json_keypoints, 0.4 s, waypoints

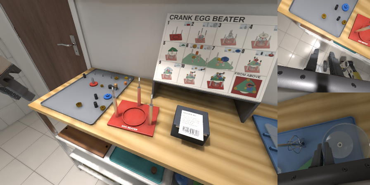R 279 -794 74, 40 -18 -90, -40 -91 0, 5. L 376 299 228, 33 -6 -94, -17 -99 0, 27. Base. Camera 127 -2 419, 80 -2 -60, -2 -100 0
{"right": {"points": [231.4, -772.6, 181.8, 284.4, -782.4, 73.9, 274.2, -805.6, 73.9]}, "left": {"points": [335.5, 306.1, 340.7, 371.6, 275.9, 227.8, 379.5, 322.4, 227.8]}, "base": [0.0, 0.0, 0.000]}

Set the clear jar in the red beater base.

{"right": {"points": [229.4, -770.9, 211.1, 281.4, -783.5, 103.3, 273.3, -801.7, 103.3]}, "left": {"points": [335.6, 306.3, 340.9, 371.7, 276.0, 228.0, 379.6, 322.5, 228.0]}}
